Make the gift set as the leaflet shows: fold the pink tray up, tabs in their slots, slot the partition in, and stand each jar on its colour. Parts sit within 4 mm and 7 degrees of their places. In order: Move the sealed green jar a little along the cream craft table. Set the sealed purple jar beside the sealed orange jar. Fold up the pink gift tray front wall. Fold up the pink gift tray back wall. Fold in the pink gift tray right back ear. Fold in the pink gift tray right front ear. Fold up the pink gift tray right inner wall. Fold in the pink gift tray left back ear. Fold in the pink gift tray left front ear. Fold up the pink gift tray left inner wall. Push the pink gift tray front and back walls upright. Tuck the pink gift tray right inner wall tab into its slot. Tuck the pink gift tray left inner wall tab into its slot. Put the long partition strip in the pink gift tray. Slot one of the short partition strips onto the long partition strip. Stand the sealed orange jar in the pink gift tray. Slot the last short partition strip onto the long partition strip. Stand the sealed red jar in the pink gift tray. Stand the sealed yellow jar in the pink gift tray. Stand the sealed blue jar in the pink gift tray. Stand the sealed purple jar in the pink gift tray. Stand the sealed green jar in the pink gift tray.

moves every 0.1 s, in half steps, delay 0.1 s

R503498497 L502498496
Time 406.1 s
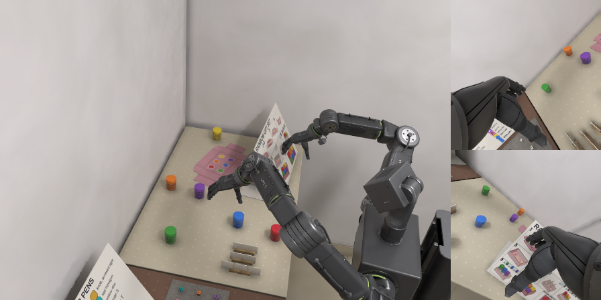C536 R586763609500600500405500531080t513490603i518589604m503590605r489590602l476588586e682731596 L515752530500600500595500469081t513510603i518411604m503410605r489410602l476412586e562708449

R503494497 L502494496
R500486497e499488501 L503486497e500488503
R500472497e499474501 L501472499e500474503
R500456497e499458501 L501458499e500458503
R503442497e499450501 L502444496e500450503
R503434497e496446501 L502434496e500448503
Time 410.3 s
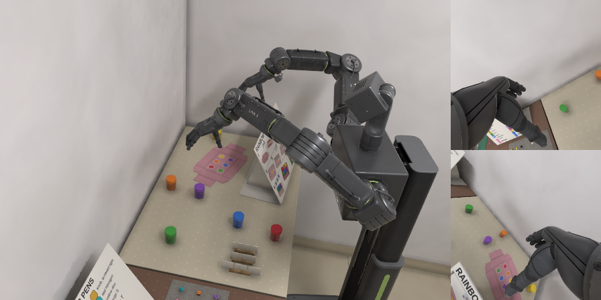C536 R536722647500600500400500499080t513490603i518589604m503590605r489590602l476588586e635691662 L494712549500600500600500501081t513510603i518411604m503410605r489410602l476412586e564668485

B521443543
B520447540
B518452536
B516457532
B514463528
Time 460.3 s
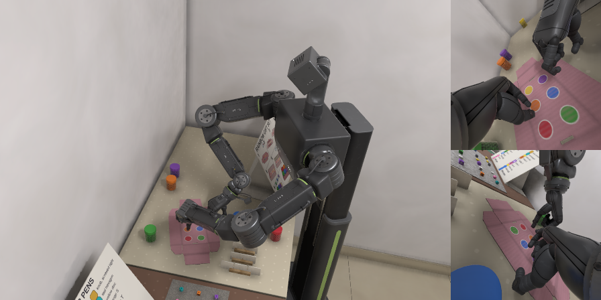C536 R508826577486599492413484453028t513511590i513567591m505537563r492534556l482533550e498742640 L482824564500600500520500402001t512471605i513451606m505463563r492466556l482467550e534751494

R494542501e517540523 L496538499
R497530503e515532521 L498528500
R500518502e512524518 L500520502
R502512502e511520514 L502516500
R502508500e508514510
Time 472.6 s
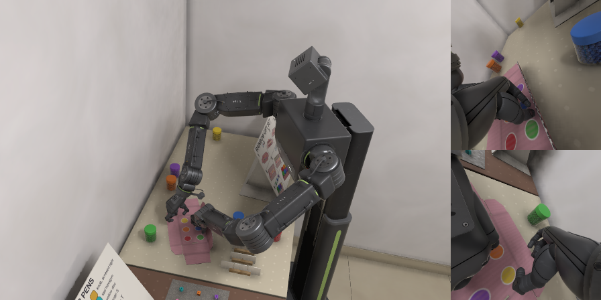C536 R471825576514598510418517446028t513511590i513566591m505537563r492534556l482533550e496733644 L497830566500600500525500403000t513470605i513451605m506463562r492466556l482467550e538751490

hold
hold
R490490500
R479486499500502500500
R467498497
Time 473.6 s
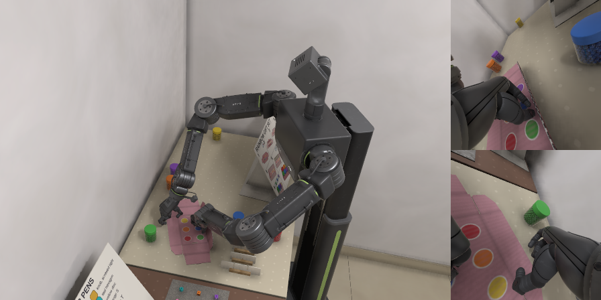C536 R464830575515598510417518447028t513511590i513568591m505537563r492534556l482533550e497736639 L497830566500600500525500403000t513470604i513451605m506463562r492466556l482467550e537751490

R500520502
R502518502
hold
R502506502i500500501
R509504502
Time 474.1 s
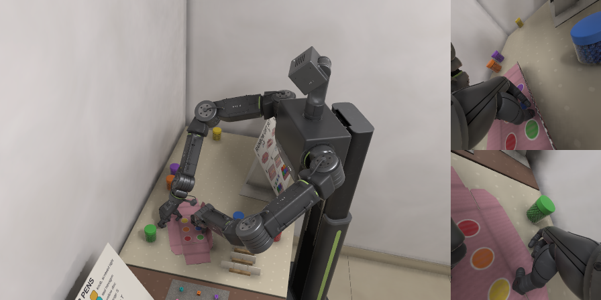C536 R464833575514599510417517447028t513511590i513567590m505537563r492534556l482533550e497738639 L497830566500600500526500403000t513470604i513451605m506463562r492466556l482467550e537751490

R515504503
R517504504i500501502 Li499495502
R517506504
R515506505
R513506505
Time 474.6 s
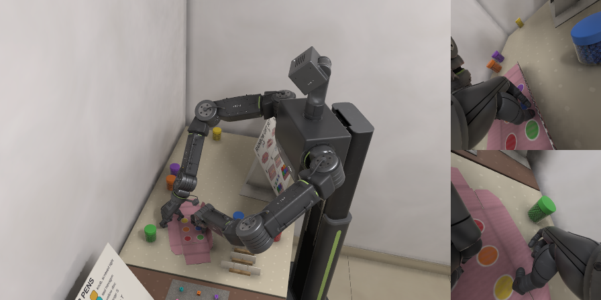C536 R466833576514599509417516447029t513511590i513569591m505537563r492534556l482533550e497739640 L497830567500600501526501403000t513471605i513452606m506463562r492466556l482467550e538751490

Ri500499502
Lt500499500
R509508502i500497502 Li499493501
Ri500496501
Ri501495501
Ri501494501 Lt500499499i499493501
R509508502
R511506502i501493501
Lt500499500
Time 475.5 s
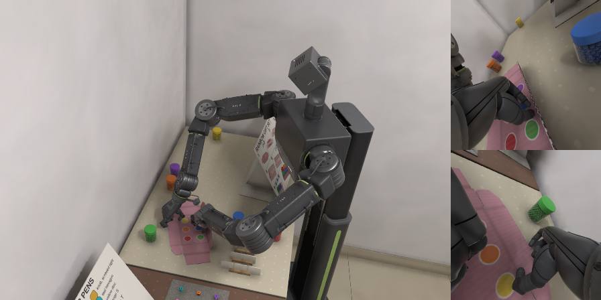C536 R467833576513599509417516447030t513511590i512571591m505537563r492534556l482533550e497739641 L497830566500600501526501403001t513471604i513451605m506463562r492466556l482467550e538752490

R511504502i501492501
R509502502i501491500
R509502502i501490500
R508500500i502489499
R508498500i502488499
R508494500
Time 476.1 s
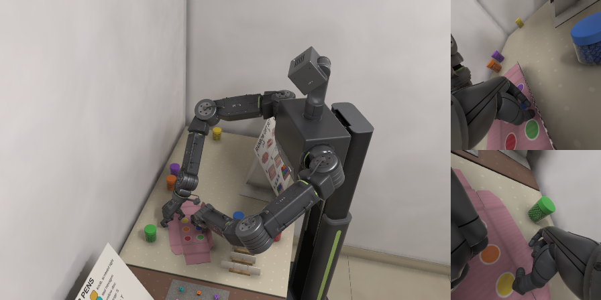C536 R467832576514599509417517447030t513511590i512571593m505537563r492534556l482533550e497738641 L497830566500600500525500403001t513470604i513451605m506463562r492466556l482467550e538751490

R510492500i502487498
R510492500i502487497 Li498493502
Ri502487496
Ri502486496
Ri503486495 Li498492502
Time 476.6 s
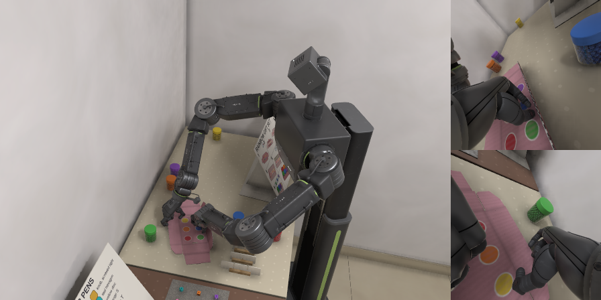C536 R467831576514599510417517447030t513511590i512570593m505537563r492534556l482533550e497737642 L497830567500600501525500403001t513471604i513452605m506463562r492466556l482467550e538751490

Ri503486495
hold
Ri503486495 Lt500498500i498491501
Lt500497500i498490501
Lt499497500
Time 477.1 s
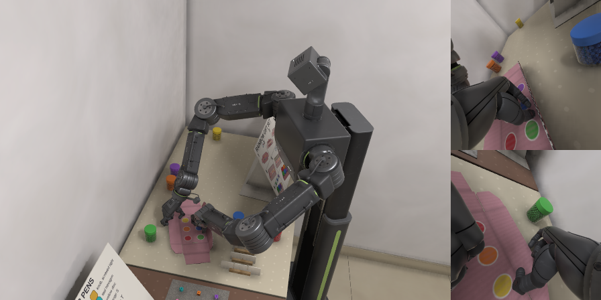C536 R468831576514598510417517447026t513511590i514563590m505537563r492534556l482533550e497737642 L497830567500600501525501403001t513471604i513451605m506463562r492466556l482467550e538751490

Ri499504502 Li498492502
R501494504i498510504
R501486506500502500500i498510503 Lt499500500
R508480506
R512478506 Li498493501
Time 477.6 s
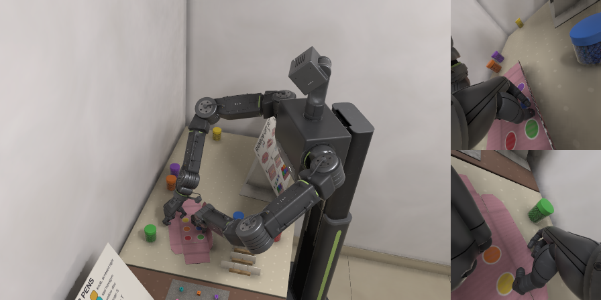C536 R469830576514598510417517447028t513511590i513566591m505537563r492534556l482533550e497737642 L497830566500600501525501403000t513470605i513451606m506463562r492466556l482467550e538751490

R515478505 Lt498500500
R515480505e498484509
R513484503e500488508
R509490502e498490502
R506496501e501496504
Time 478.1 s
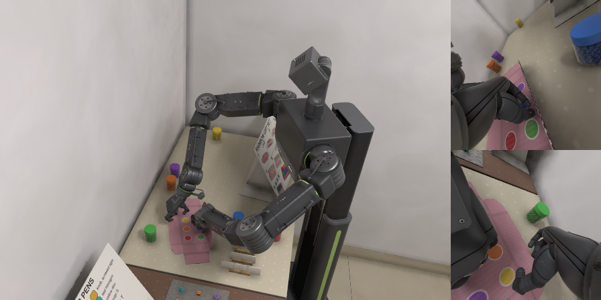C536 R472825577514599510417517448028t513511590i513567591m505537563r492534556l482533550e497734645 L497830566500600500526500403000t513469605i513450605m506463562r492466556l482467550e538751490

Re500498502 Lt498501500
hold
hold
hold
Lt497501500i498494502
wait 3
Li498492501
hold
Li498491501
Lt499501500
R498500500
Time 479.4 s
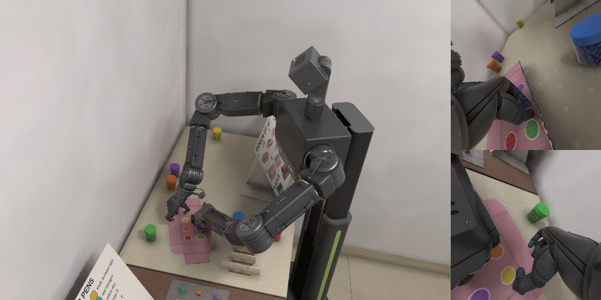C536 R472825577514598510417517448028t513511590i513567591m505537563r492534556l482533550e497733646 L497830567500600501526501403000t512470604i513451605m506463562r492466556l482467550e538751490

R492494500500502500500
R482486500
R471496498500504500500 Lt500501500
R464516496
R468538495
R479546497e502526473
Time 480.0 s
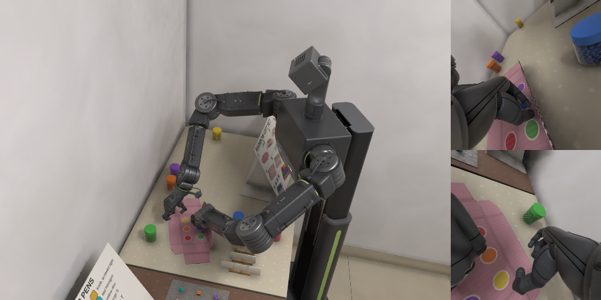C536 R468825577515598509416518449028t513511590i513567591m505537563r492534556l482533550e497733644 L497830567500600501525501403000t512470604i513451605m506463562r492466556l482467550e538751490

R489540498 Lt500501501
R496530501 Li498492502
R500522500
R500518502
Lt501502501
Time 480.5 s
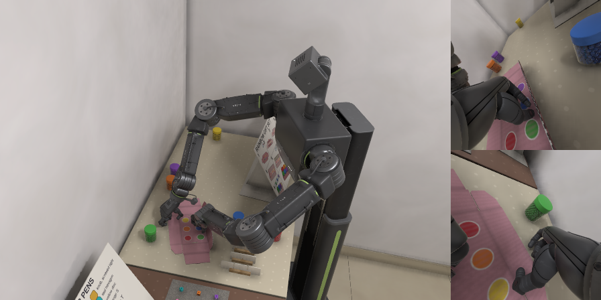C536 R465832576515598509416518449028t513511590i513567591m505537563r492534556l482533550e497738640 L497830567500600501525501403000t512470604i513451605m506463562r492466556l482467550e538751490

hold
R507506503
R513506503i500501502
R519506504
R522504505 Lt501503501
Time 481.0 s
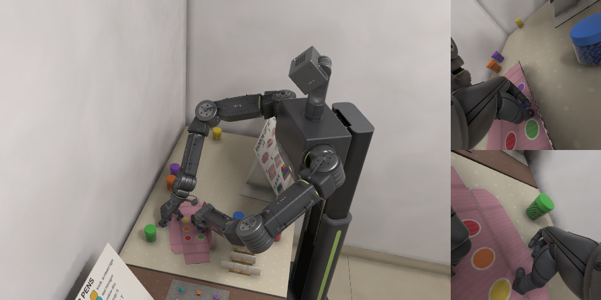C536 R466833576514599509415517449028t513511590i513567590m505537563r492534556l482533550e497739641 L497830567500600501525501403000t512469605i513451605m506463562r492466556l482467550e538751490

R519504504
R513502503i500500502
R509500502504498491500i500498502 Lt502504500
R504496501509498484500
R500494500515500474500i500496502e493488471
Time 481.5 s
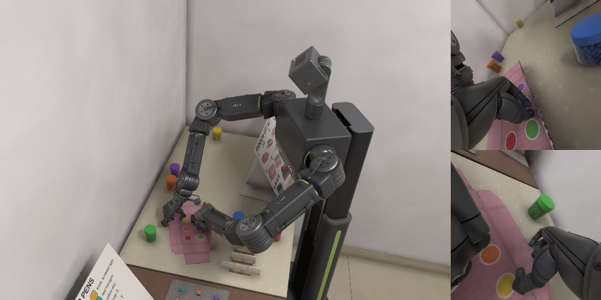C536 R468833577515599509415517449030t513511590i512571591m505537563r492534556l482533550e497739642 L497830567500600500525500403000t512470605i513451605m506463562r492466556l482467550e538751490

R498492498519500467500i501494501
R498490498523500464500
R498488498522498462500i501494500
R500486500519500467500i501494500 Lt501501501
R502484500516500472500i501493499 Li498491502
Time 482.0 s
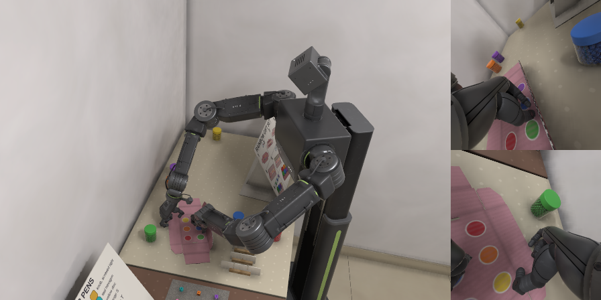C536 R467830577535591522422541453030t513511590i513571593m505537563r492534556l482533550e496737634 L497830567500600501525501403002t513471604i513452605m506463562r492466556l482467550e538752490

R506482499512500479500i501492499
R508482500507498486500
R511482502i501491498 Lt500501501
R513482501
R515482503502500498500i501491498
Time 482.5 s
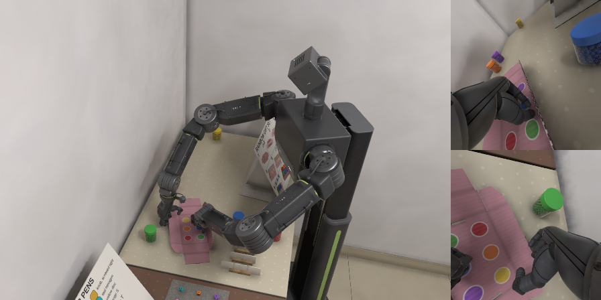C536 R468827577547584528428555457030t513511590i512570592m505537563r492534556l482533550e496737630 L497830567500600501525501403001t513471605i513451606m506463562r492466556l482467550e538751490

R517482502i501491498
R519486502
R519488504
R517492504
R513494503i500497501 Lt499502500
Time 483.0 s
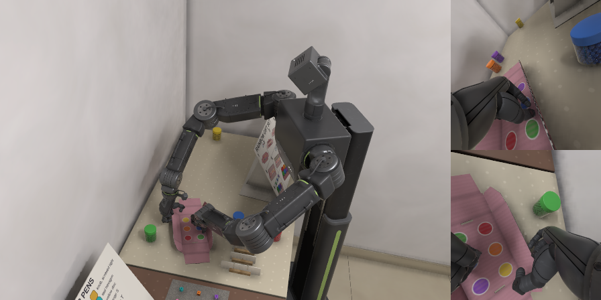C536 R470823577547583529428555457026t513511590i514564590m505537563r492534556l482533550e496734632 L497830567500600501525501403001t513470605i513451606m506463562r492466556l482467550e538751490

R509496502i500499501
R507498503i500501501
Ri500502501 Lt499502500
Ri499502501
Ri499502502 Li499492501
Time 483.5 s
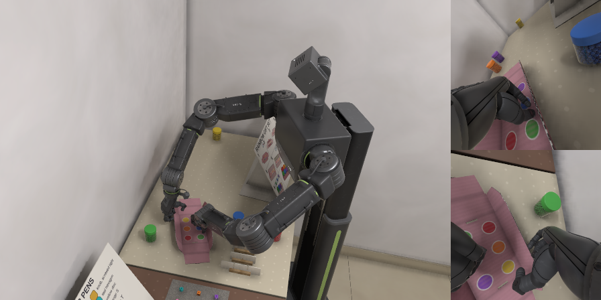C536 R471822577547583529429555457026t513511590i514564590m505537563r492534556l482533550e496733633 L497830567500600501525501403001t513471605i513451606m506463562r492466556l482467550e538751490

hold
Ri500501501
Ri500501501 Lt498501500
hold
R504504501500500500500 Li498493501
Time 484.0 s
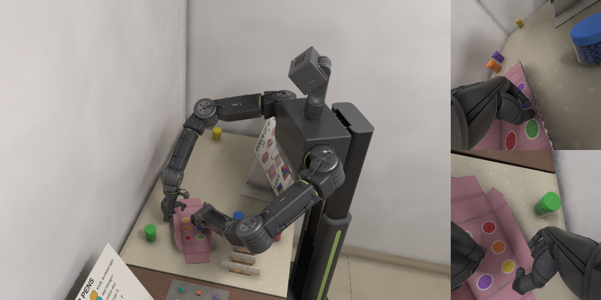C536 R471822577547583529429555457028t513511590i513568592m505537563r492534556l482533550e496733633 L497830567500600501526501403001t513471604i513450605m506463562r492466556l482467550e538752490

R503508503497500507500
R504512507492502512500
R508514508489502517500i500499500 Li499494502
R512510508486502522500e501488531 Lt498501501
R523502509485500526500i500498499e500480537 Li499495502
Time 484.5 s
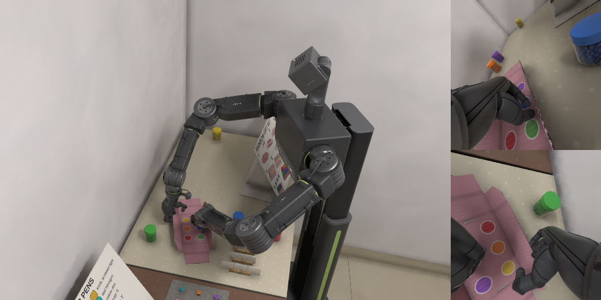C536 R471823578543587526425550456029t513511590i513569592m505537563r492534556l482533550e496733635 L497830567500600501526501403001t513470604i513450605m506463562r492466556l482467550e538752490

R534494513482500529500e500474545
R541492519483500526500e504484554 Lt497501500
R543492525486500522500e508496556
R538496532491500514500i500496499e510498553
R533500536e510500543
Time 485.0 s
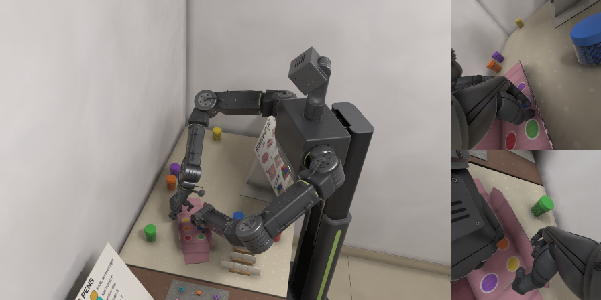C536 R477823580525596515418530452029t513511590i513569592m505537563r492534556l482533550e496730645 L497830567500600501526501403001t513470605i513451606m506463562r492466556l482467550e538752490

R531506536e511506541
R530512532e511512530
R534520523i500496499e509516521
R534524513e506520509
R524520507i500497500e503514503
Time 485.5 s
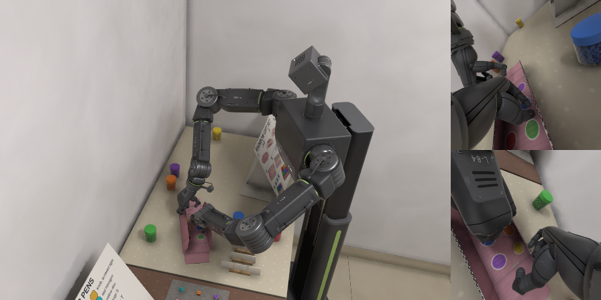C536 R483824587522597513417525451028t513511590i513568591m505537563r492534556l482533550e498731653 L497830567500600501526501403001t513471605i513451606m506463562r492466556l482467550e538751490

R511508502 Lt498500500
R496486501i500497501
R487468499
R481454496i500496501
R479452497498496500500 L502512498
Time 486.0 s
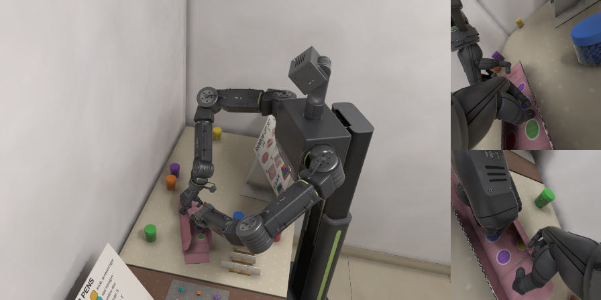C536 R485824588522597513417525451028t513511590i513567591m505537563r492534556l482533550e498731654 L497830567500600501526501403001t513471605i513451606m506463562r492466556l482467550e538752490

R479466499491486504500 L502502498
R478480501483474508500i500502500 L502492498498502500500
R478490501478466511500i500503500 L502482500498504500500t499500500
R480492502474462512500e520512545 L498474498t501500500i499497500
R482494502474462512500 L480476484i501503499
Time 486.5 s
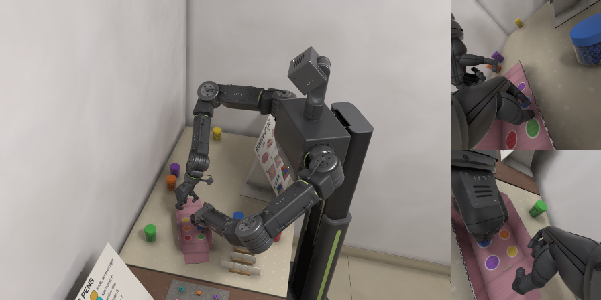C536 R479818587516598507424517437028t513511590i513567591m505537563r492534556l482533550e500727661 L497828566500600500524500403004t511471604i512446607m506463562r492466556l482467550e537750489

R482496504474462512500 L465488471i501505499
R478498503474462514500 L467504473t501500500
R478498501474462512500 L482518484
R478496501474462512500 L497524495
R478494503474464512500 L502524500
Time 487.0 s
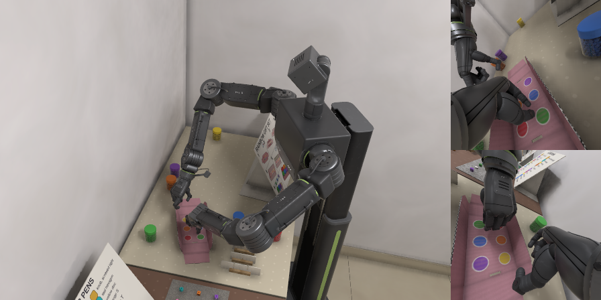C536 R475817587509599493442500418028t513511590i513568591m505537563r492534556l482533550e502727665 L491827562500600500524500403001t512471604i513450606m506463562r492466556l482467550e538750489

R480496502474464514500 L502522500
R478496503474464514500e488490476 L502520500
R478496501474462512500e491508479
R476498501474462512500e494520483 Lt500499500
R478500501474460510500e496528482
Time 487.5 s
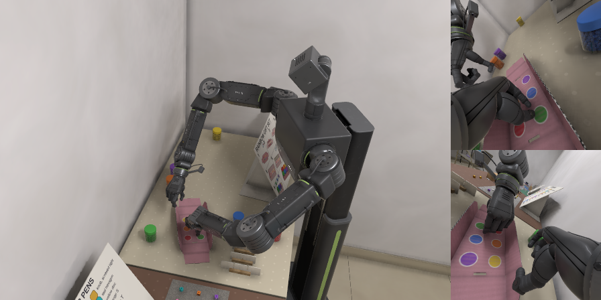C536 R470816587503597476467478408028t513511590i513568591m505537563r492534556l482533550e500724661 L491830563499600500524501403001t512471604i514452605m506463562r492466556l482467550e538752490

R476500503474462512500e499538486
R478498501474462512500e501548485 Li499498500
R476498501476462512500e502554481
R476498501476464512500e503556475 Lt500498500
R478498503478468511500e502554473
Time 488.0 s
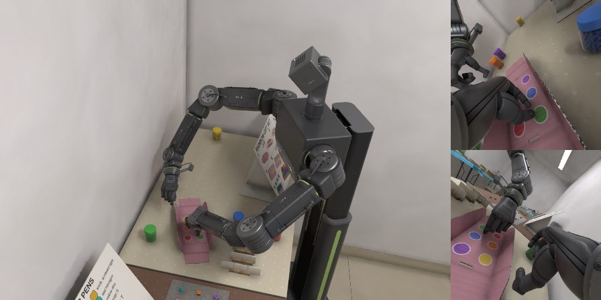C536 R465815586505591459497459409028t513511590i513568591m505537563r492534556l482533550e500732658 L491830563500600500524500403001t512471604i513451605m506463562r492466556l482467550e538752490

R486500501483478508500e503542479
R492500502491488504500e504528489
Re503514497
R500500498500498500500
hold
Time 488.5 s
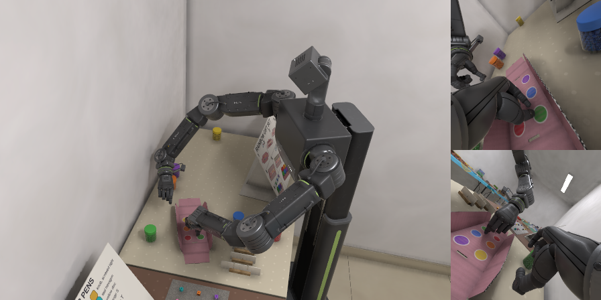C536 R462815587507586450513450415028t513511590i513568591m505537563r492534556l482533550e501740655 L491830563500600500524500403001t512470604i513451605m506463562r492466556l482467550e538752490

hold
Li499498501
hold
R500518500
R500544502
R511556504 Lt501499500
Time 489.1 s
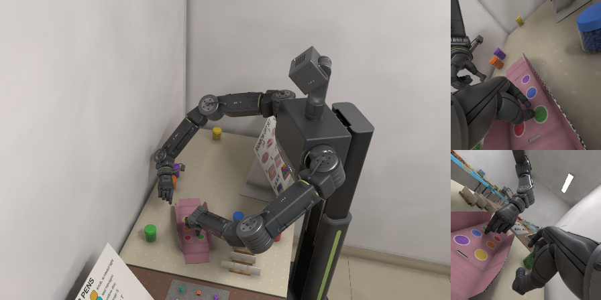C536 R462816586508587451513450414028t513511590i513568591m505537563r492534556l482533550e501742653 L491830563500600500524500403001t512470605i513452605m506463562r492466556l482467550e538752490

R528550508
R545528508
R557508508
R559498497
R558502483 Li499497501
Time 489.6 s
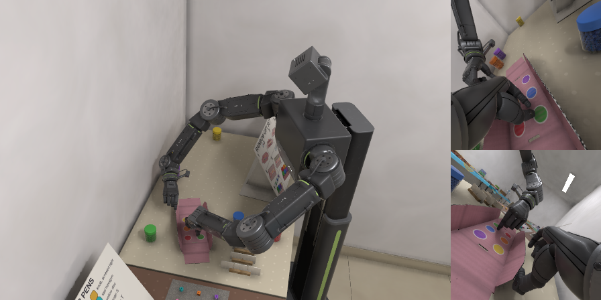C536 R468824588507587451513450414028t513511590i513568591m505537563r492534556l482533550e503745656 L491830563500600500524500403001t513470605i513452605m506463562r492466556l482467550e538752490

R550510466
R537516455
R518514445 Li499496501
R497512443
R488506454
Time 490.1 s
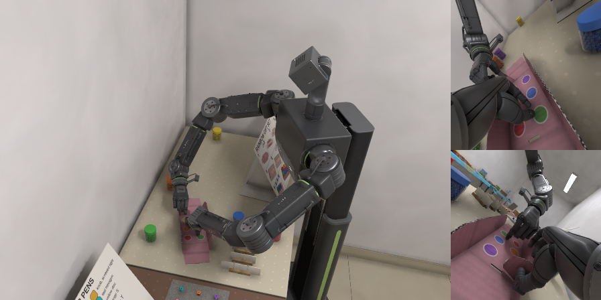C536 R478826581508587451513450414028t513511590i513568591m505537563r492534556l482533550e504746658 L491830563500600500524500403001t513471605i513452605m506463562r492466556l482467550e538752490

R490504472
R497488497
R507468515 Li499495501
R511444532e499450549
R512430542e503438561
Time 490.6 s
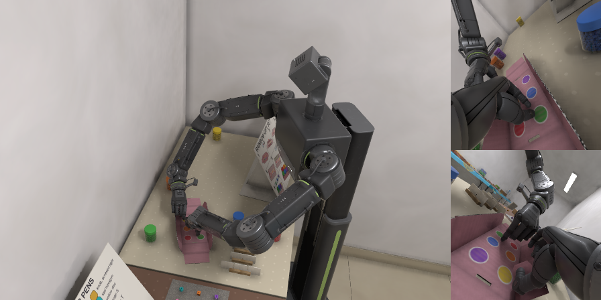C536 R477823577507587451513450414028t513511590i513568591m505537563r492534556l482533550e503744657 L491830563500600500524500403000t513470605i513452605m506463562r492466556l482467550e538752490

R529440547e510444563
R557464545
R585486542
R597498540
R601502539 Lt501499499
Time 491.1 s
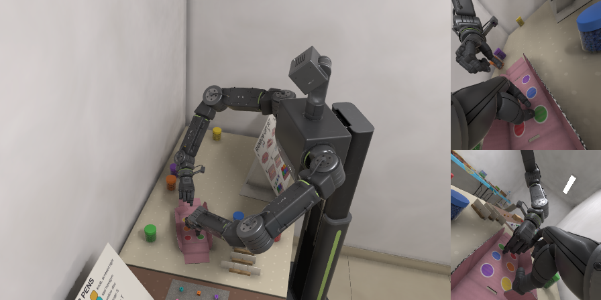C536 R485814585507587451513450414028t513511590i513568591m505537563r492534556l482533550e506736669 L491830563500600500524500403000t513470605i513452605m506463562r492466556l482467550e538752490

R601508537 Li499495501
R583524531
R556548520 Lt501498500
R516556509 Lt501497500
R482548500 Li499494501
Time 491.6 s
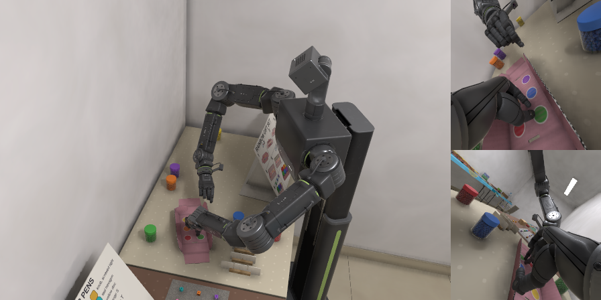C536 R504819593507587451513450414028t513511590i513568591m505537563r492534556l482533550e514740680 L491830563500600500524501403001t513471604i513452605m506463562r492466556l482467550e538753490

R456526496
R444506490
R444498480
R450504468
R461512455
